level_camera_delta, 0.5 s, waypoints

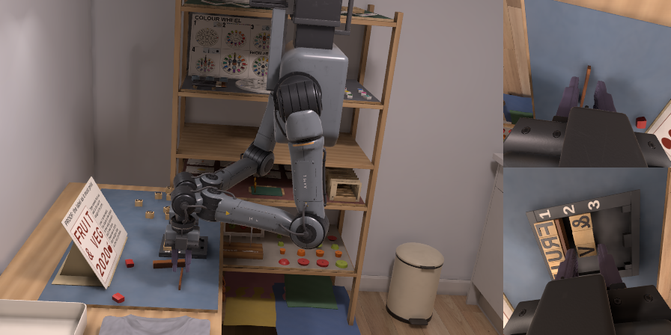R -162 868 1684, -1 99 15, 100 0 4, 33. L -142 832 1442, 0 100 0, -100 0 -4, 26. Base. Camera 920, 3 33 94, 100 -8 0

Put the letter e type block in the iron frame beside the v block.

R531472651495445498509 L500500500 B500500500
